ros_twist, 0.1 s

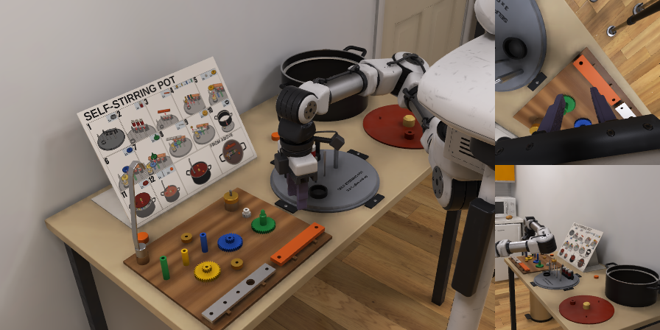R 529 163 110, 0 0 -100, -93 37 0, 44. Base. Camera -193 831 835, 67 -50 -54, -63 -78 -6

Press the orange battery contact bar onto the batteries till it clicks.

twist: {linear: {x: -0.052, y: 0.047, z: -0.067}, angular: {x: -0.01, y: -0.01, z: 0.73}}
gripper: {position: 0.044}
cmd_vel: {linear: {x: 0.000, y: 0.000}, angular: {z: 0.00}}
